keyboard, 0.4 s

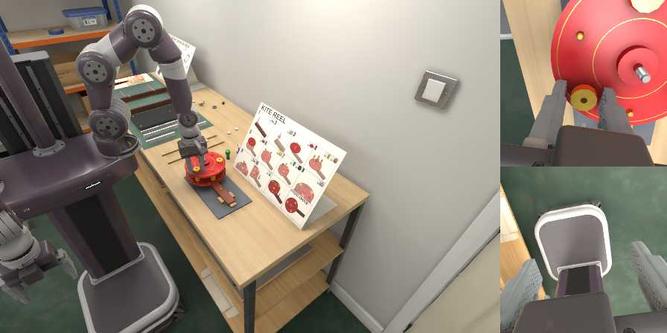R -494 656 334, 0 100 0, -80 0 -60, 94. L -199 653 782, 1 100 0, 92 0 38, 35. Base. Camera 755, 0 64 77, 100 0 0

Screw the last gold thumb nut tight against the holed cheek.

L> k1 q47 x35
